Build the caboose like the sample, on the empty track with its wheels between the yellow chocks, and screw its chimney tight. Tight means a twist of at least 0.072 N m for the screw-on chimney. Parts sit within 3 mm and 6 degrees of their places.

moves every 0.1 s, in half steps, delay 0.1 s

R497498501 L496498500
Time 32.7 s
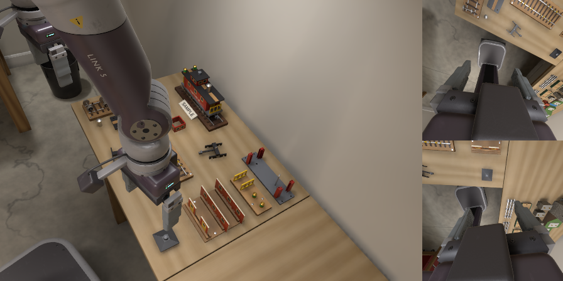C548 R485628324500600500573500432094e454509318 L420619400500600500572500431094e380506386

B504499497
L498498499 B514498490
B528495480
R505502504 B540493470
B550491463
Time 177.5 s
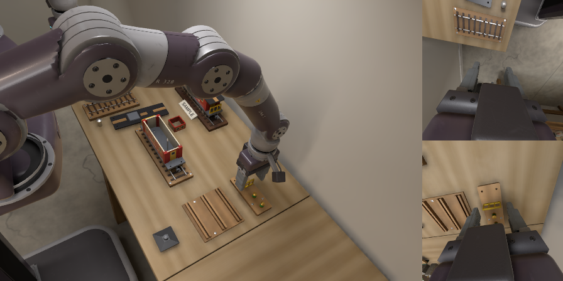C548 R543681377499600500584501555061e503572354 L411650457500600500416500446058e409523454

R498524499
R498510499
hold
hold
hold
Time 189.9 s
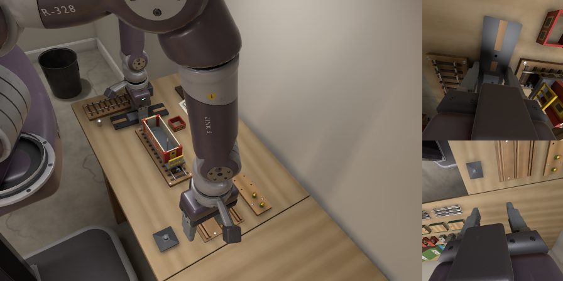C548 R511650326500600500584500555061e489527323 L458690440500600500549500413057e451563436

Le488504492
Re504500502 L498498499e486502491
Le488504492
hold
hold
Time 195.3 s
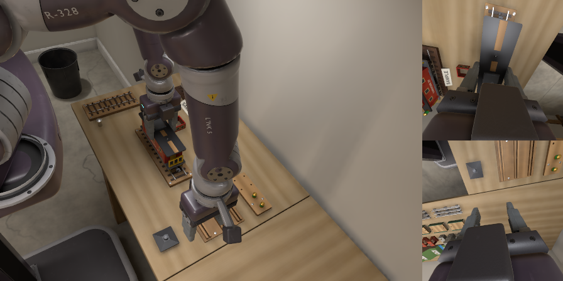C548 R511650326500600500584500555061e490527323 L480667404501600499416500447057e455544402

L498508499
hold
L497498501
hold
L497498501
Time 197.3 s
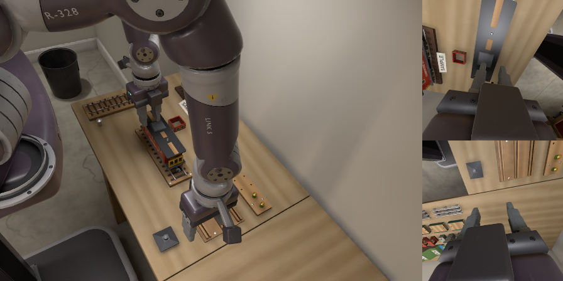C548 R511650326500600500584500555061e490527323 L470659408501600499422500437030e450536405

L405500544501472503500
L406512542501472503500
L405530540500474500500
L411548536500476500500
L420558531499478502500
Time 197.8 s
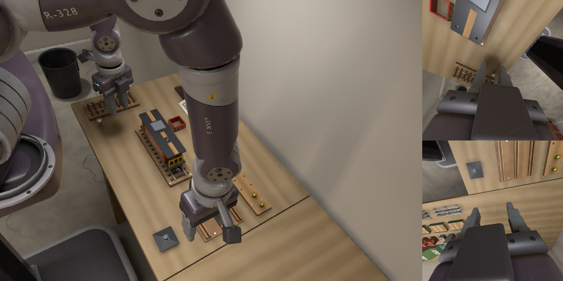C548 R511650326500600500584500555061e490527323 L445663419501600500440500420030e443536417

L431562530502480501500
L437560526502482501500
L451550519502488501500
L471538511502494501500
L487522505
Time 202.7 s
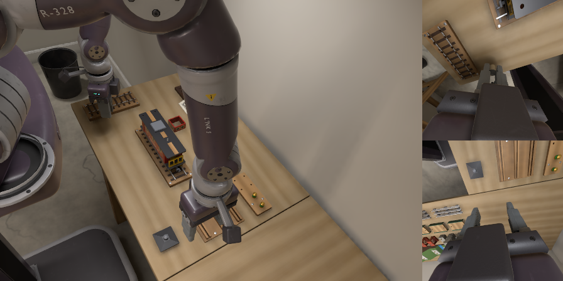C548 R511650326500600500584500555061e489527323 L440670421500600501507501400016e445543423

L556460469498414499500
L554460468498416499500
L551466471498422499500
L547472473501426498500
L549480474501426498500
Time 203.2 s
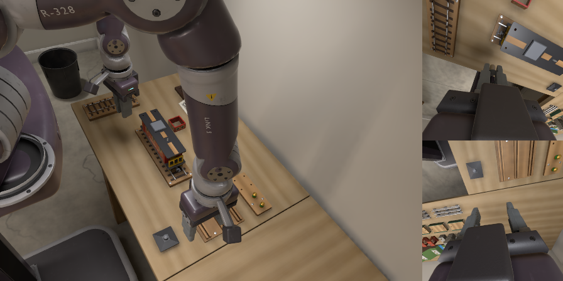C548 R511650326500600500584500555061e489527323 L455660413500600500575500434016e446533411

L555486472500422500500
L556492469502418501500
L556494469502416501500
L554498468501414498500
L553498467499414497500
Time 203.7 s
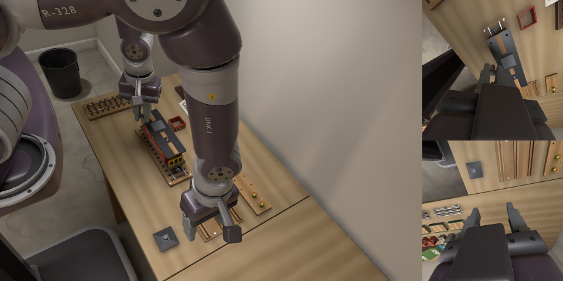C548 R511650326500600500584500555061e489527323 L469657405499600501600501499016e451532403

L551500471499418497500
L548500472500424500500
L540506476500438500500
L527512484499456497500
L513512491499474497500
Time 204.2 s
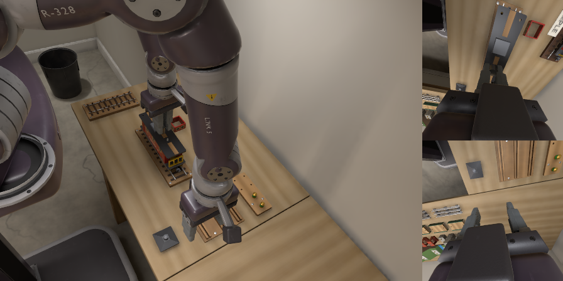C548 R511650326500600500584500555061e489527323 L483657398499600501576500565016e454537397

hold
L498498499500498500500
L497498501
hold
hold
hold
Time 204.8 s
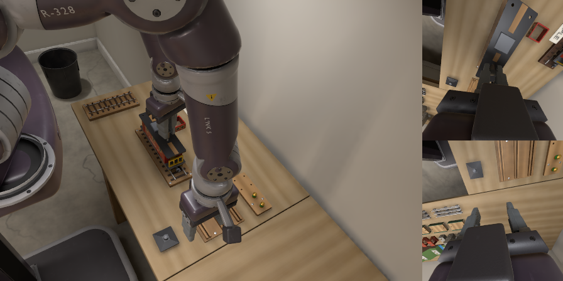C548 R511650326500600500584500555061e489527323 L485659396499600500568500573016e455539396

hold
hold
hold
L497496501
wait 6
L497500501
L498504499501500498500
L499506497
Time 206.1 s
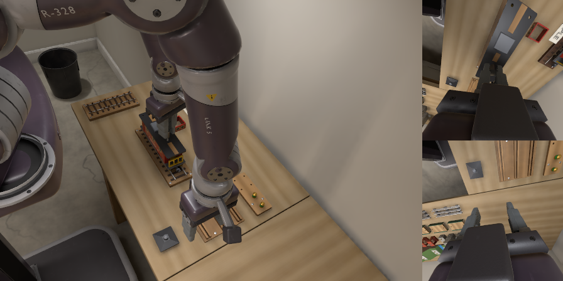C548 R511650326500600500584500555061e489527323 L485659396499600501568500573016e455539396

L498506499
L497504501
L497504501
L497504501
L497504501
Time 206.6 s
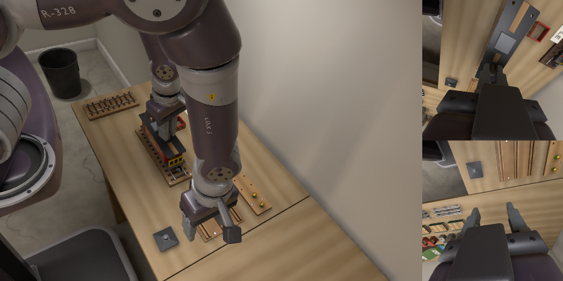C548 R511650326500600500584500555061e489527323 L485661396500600501568499573016e456540396

L497504501
L497504501
L497504501
L497498501
hold
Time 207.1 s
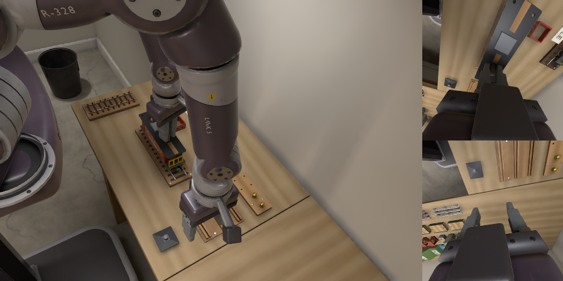C548 R511650326500600500584500555061e489527323 L485662396500600501568500573016e456541396

hold
hold
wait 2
L497500501501544498500
L497500501500590500500
L497500501500610500500
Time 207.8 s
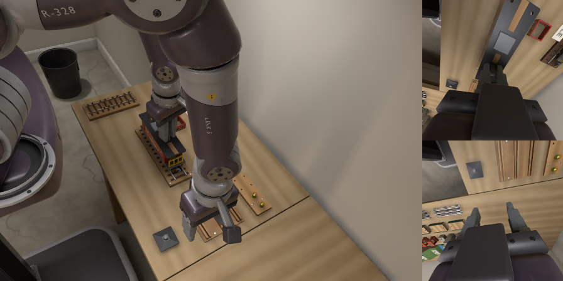C548 R511650326500600500584500555061e489527323 L485662396500600501576499565016e456541396

L497500501500612500500
L496500500500612500500
L496500500500610500500
L496500500500610500500
L496500500500610500500
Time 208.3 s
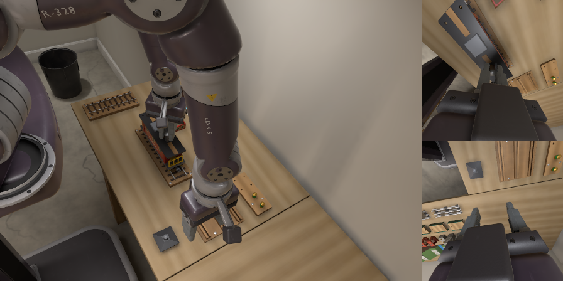C548 R511650326500600500584500555061e489527323 L485662396501600501595500469016e456541396

L497500501500610500500
L497500501501610503500
L497500503502610501500
L495500502500610500500
L495500502502612501500
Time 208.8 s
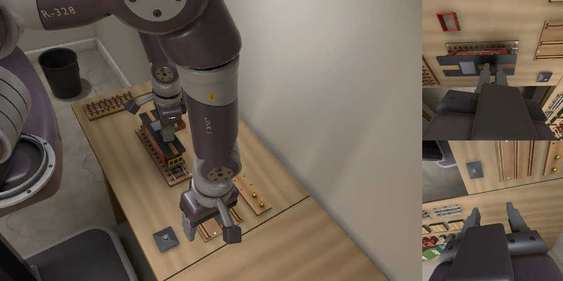C548 R511650326500600500584500555061e489527323 L485662396501600501524501403016e456541396

L495500502502612501500
L495500502502610501500
L495500502502610501500
L495500502502610501500
L495500502502612501500
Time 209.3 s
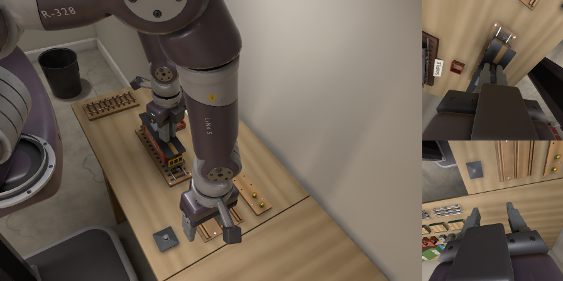C548 R511650326500600500584500555061e489527323 L485662396501600500429501429016e456541396

L497500503502612501500
L497500503502612501500
L497500503502610501500
L495500502502610501500
L495500502502610501500
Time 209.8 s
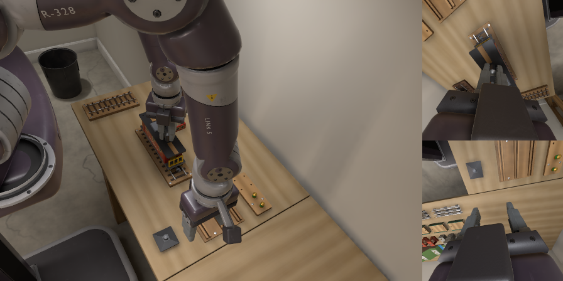C548 R511650326500600500584500555061e489527323 L485662396501600500403501524016e456541396

L497500503502610501500
L497500503502612501500
L495500502500604500500
L495500502500564500500
L497500501502524501500
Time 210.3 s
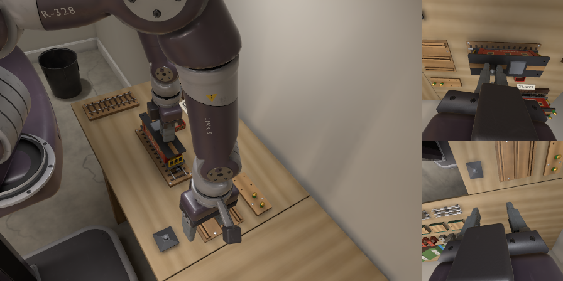C548 R511650326500600500584500555061e489527323 L485662396501600500468500595016e456541396

hold
L497500501500500500500
hold
hold
L497500501500500500511
L497498501
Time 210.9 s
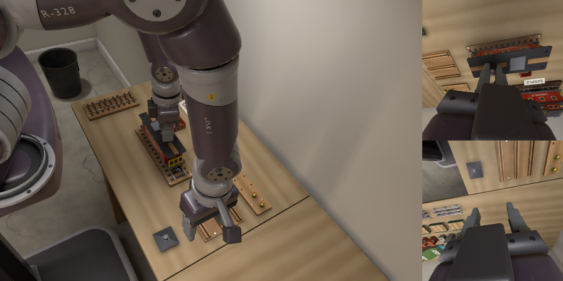C548 R511650326500600500584500555061e489527323 L485662396501600501478500598016e456542396

hold
L497496501
L497498501500492500500
L497498501500454500500
L497498501500414500500
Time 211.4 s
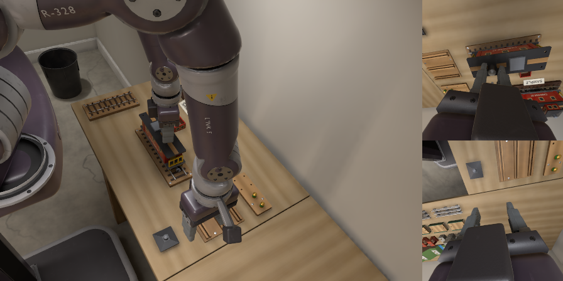C548 R511650326500600500584500555061e489527323 L485662396500600501476500597027e455541396

L498498499498394499500
L498498499499390497500
L497498501501392498500
L497498501500390500500
L497498501500390500500
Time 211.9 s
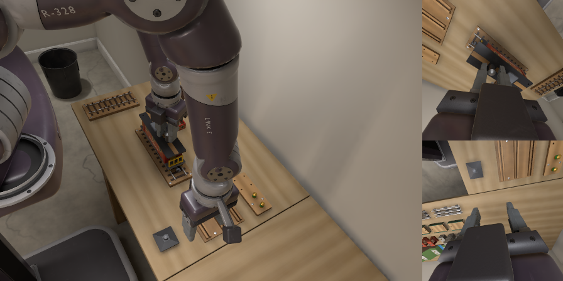C548 R511650326500600500584500555061e489527323 L485662396501600501409501541027e455541396

L497498501500390500500
L498498499498392499500
L497498501498390499500
L497500501500390500500
L497500501500392500500
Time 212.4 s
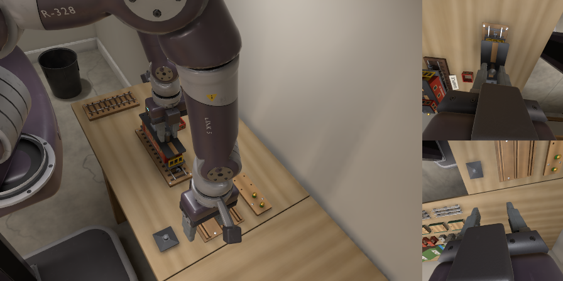C548 R511650326500600500584500555061e489527323 L485662396501600500417501444027e455541396

L497498501500390500500
L497498501498390499500
L498498499499390497500
L497498501501390498500
L497498501500390500500
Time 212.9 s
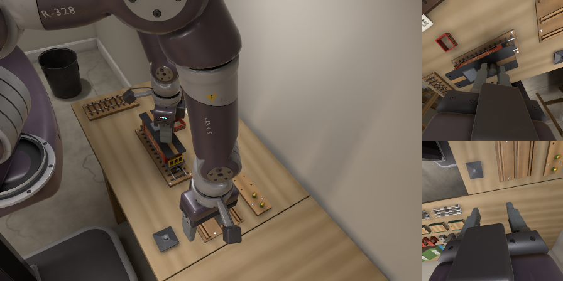C548 R511650326500600500584500555061e489527323 L485662396501600501504501400027e455542396

L497498501498390499500
L497498501498390499500
L497498501498390499500
L498498499500390500500
L496498498500390500500
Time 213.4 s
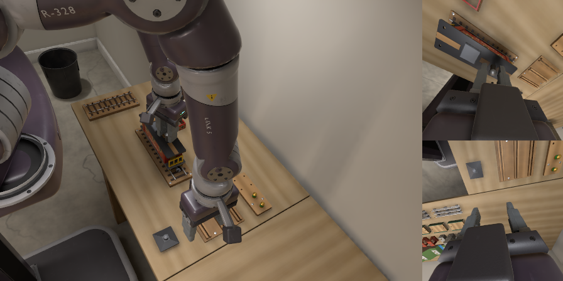C548 R511650326500600500584500555061e489527323 L485662396501600500587500451027e455542396

L496498500500390500500
L497498501501390498500
L497500501501390498500
L497500501498390499500
L497498501498390499500
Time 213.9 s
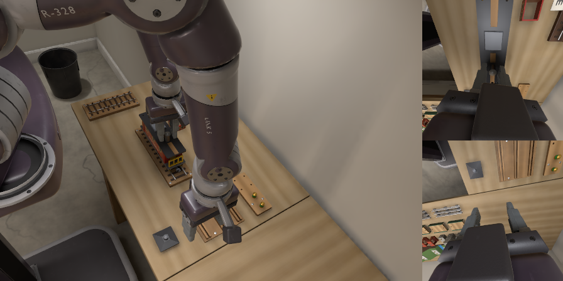C548 R511650326500600500584500555061e489527323 L485662396500600501588499548027e455542396

L497498501501398498500
L498498499501438498500
L498498499500478500500
L497498501500496500500
L497498501500500500474
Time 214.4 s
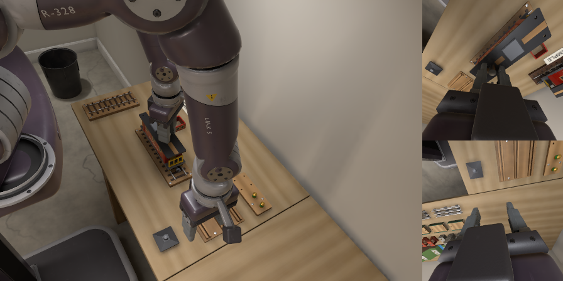C548 R511650326500600500584500555061e489527323 L485662396500600501537499593027e454542396

hold
hold
hold
L497498501500508500500
L497500501500546500500
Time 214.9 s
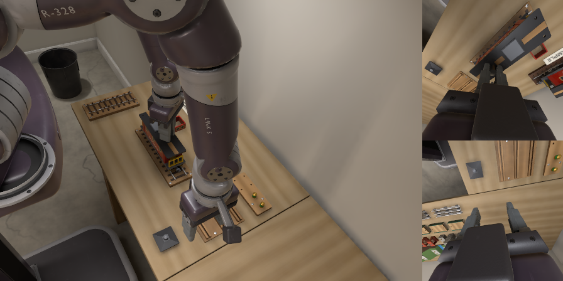C548 R511650326500600500584500555061e489527323 L485662396500600501537499593016e454542396

L496500500500586500500
L496502500500606500500
L496502500500608500500
L496502500500608500500
L496502500501610503500
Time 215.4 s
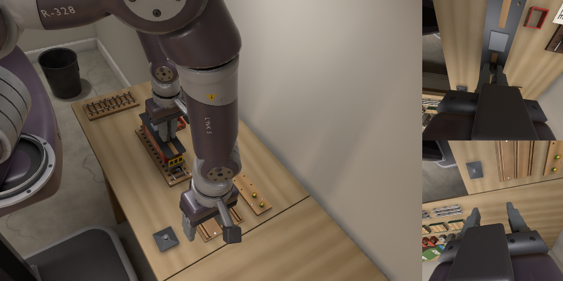C548 R511650326500600500584500555061e489527323 L485662396501600501589499545016e454542396

L496502500501610503500
L496502500500610500500
L496500500500610500500
L496500500501608503500
L496502500501610503500
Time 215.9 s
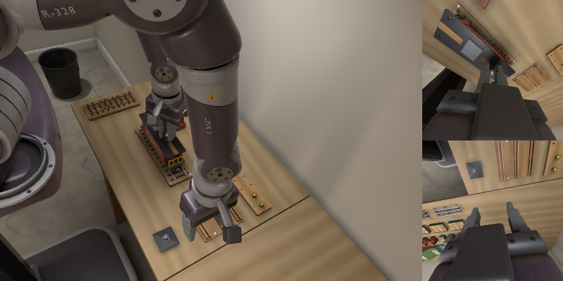C548 R511650326500600500584500555061e489527323 L485662396501600501585499448016e454542396

L495500502502610501500
L495500502502610501500
L495500502502610501500
L495500502501610503500
L495500502502610501500
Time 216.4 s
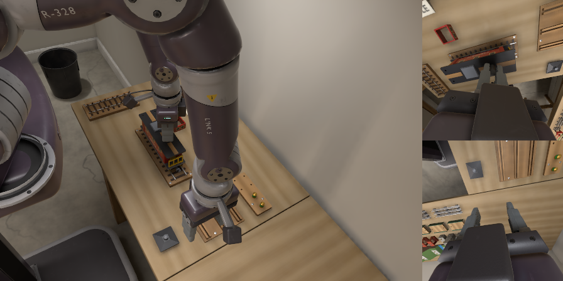C548 R511650326500600500584500555061e489527323 L485662396501600500501500400016e454542396

L495500502502608501500
L495500502502610501500
L495500502502612501500
L495500502502610501500
L497500503502610501500
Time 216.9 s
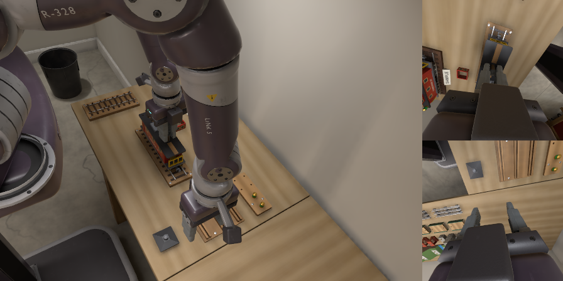C548 R511650326500600500584500555061e489527323 L485662396501600500415501447016e454542396

L497500503502610501500
L497500503500610500500
L497500503500610500500
L497500503500610500500
L495500502501608498500
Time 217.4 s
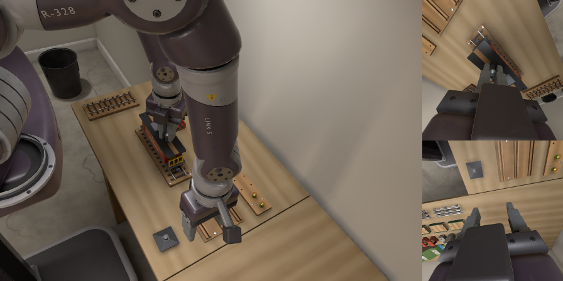C548 R511650326500600500584500555061e489527323 L485662396500600500410500544016e454542396

L497500503501610498500
L497500503500602500500
L497500503500564500500
hold
Le515494496
